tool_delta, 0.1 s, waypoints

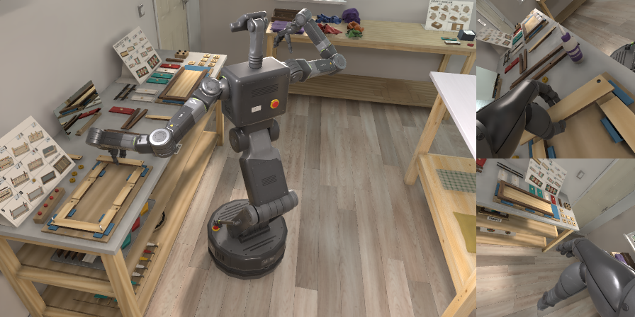R 268 756 2004, 0 100 0, -72 0 69, 96, tips 15 -12 123, 21 106 124, 4 106 125, -13 107 122, -28 104 102. L -554 1055 1327, 1 100 -1, -20 -1 -98, 33, tips 15 -23 124, 24 -71 125, 6 -71 125, -9 -36 61, -21 -40 53. Base. Camera 1119, 1 62 79, 100 -1 0

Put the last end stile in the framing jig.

R500500500500500500500t500500500i500500500m500500500r500500500l500500500 L500500505501499501485t501484496i499509498m500508498r500500500l500500500 B500500500
